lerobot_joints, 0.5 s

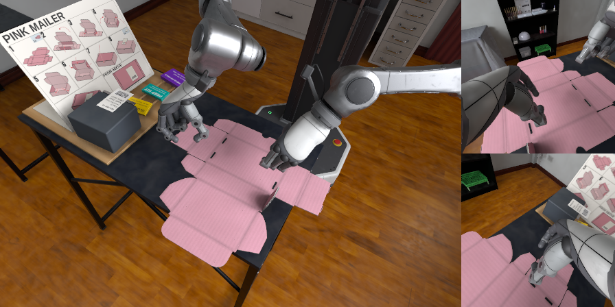R joints 43 17 -46 75 18 -92 123, 722 -127 810, 12 34 -93, 33 -90 -29, 23, tips 15 23 122, 17 78 124, 7 47 80, -11 44 71. L joints 40 37 -68 96 24 -47 86, 644 51 802, -8 -43 -90, -100 1 8, 12, tips 16 -31 122, 18 -71 124, 7 -47 80, -11 -43 71. Torso joints 780. Base. Camera 1060 160 1308, -57 -28 -78, -52 85 7
{"right_j1.pos": 42.5, "right_j2.pos": 16.9, "right_j3.pos": -45.6, "right_j4.pos": 74.7, "right_j5.pos": 18.0, "right_j6.pos": -92.1, "right_j7.pos": 122.7, "right_grip.pos": 22, "right_thumb_x.pos": 15.2, "right_thumb_y.pos": 23.5, "right_thumb_z.pos": 122.4, "right_index_x.pos": 17.3, "right_index_y.pos": 77.9, "right_index_z.pos": 123.7, "right_middle_x.pos": 7.1, "right_middle_y.pos": 46.9, "right_middle_z.pos": 80.4, "right_ring_x.pos": -11.2, "right_ring_y.pos": 43.8, "right_ring_z.pos": 70.9, "left_j1.pos": 40.4, "left_j2.pos": 36.6, "left_j3.pos": -67.7, "left_j4.pos": 96.1, "left_j5.pos": 24.3, "left_j6.pos": -47.3, "left_j7.pos": 86.5, "left_grip.pos": 11, "left_thumb_x.pos": 16.5, "left_thumb_y.pos": -30.9, "left_thumb_z.pos": 121.8, "left_index_x.pos": 17.7, "left_index_y.pos": -71.0, "left_index_z.pos": 123.9, "left_middle_x.pos": 7.0, "left_middle_y.pos": -46.6, "left_middle_z.pos": 80.0, "left_ring_x.pos": -10.8, "left_ring_y.pos": -43.3, "left_ring_z.pos": 71.2, "t1.pos": 780.0, "forward.pos": 0.0, "left.pos": 0.0, "turn_left.pos": 0.0}

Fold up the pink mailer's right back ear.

{"right_j1.pos": 42.1, "right_j2.pos": 15.8, "right_j3.pos": -46.5, "right_j4.pos": 70.8, "right_j5.pos": 17.3, "right_j6.pos": -88.5, "right_j7.pos": 122.7, "right_grip.pos": 22, "right_thumb_x.pos": 15.7, "right_thumb_y.pos": 23.2, "right_thumb_z.pos": 122.4, "right_index_x.pos": 17.3, "right_index_y.pos": 77.5, "right_index_z.pos": 123.6, "right_middle_x.pos": 7.1, "right_middle_y.pos": 46.9, "right_middle_z.pos": 79.9, "right_ring_x.pos": -11.2, "right_ring_y.pos": 43.1, "right_ring_z.pos": 70.6, "left_j1.pos": 36.8, "left_j2.pos": 31.0, "left_j3.pos": -67.9, "left_j4.pos": 86.0, "left_j5.pos": 19.3, "left_j6.pos": -41.7, "left_j7.pos": 85.3, "left_grip.pos": 11, "left_thumb_x.pos": 16.5, "left_thumb_y.pos": -31.1, "left_thumb_z.pos": 121.9, "left_index_x.pos": 17.4, "left_index_y.pos": -70.8, "left_index_z.pos": 123.9, "left_middle_x.pos": 7.0, "left_middle_y.pos": -46.7, "left_middle_z.pos": 80.3, "left_ring_x.pos": -10.8, "left_ring_y.pos": -43.3, "left_ring_z.pos": 71.3, "t1.pos": 780.0, "forward.pos": 0.0, "left.pos": -0.1, "turn_left.pos": 0.0}
